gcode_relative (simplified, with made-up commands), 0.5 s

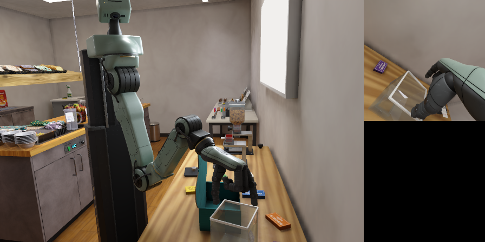R 600 130 233, 29 -13 -95, 85 49 19, 65, tips 19 -2 149, 20 113 150, 8 53 89, -13 48 80. Base. Camera 1110 -346 607, -84 51 -19, 52 85 -4

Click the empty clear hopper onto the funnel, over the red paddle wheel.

G91 G1 X0.0 Y0.0 Z0.0 A0.0 B0.0 C-0.3 S115.2
M100 (thumb) -2.5 -40.8 -21.0
M100 (index) 7.9 40.8 -24.0
M100 (middle) -3.1 96.1 39.3
M100 (ring) -4.2 92.0 50.8
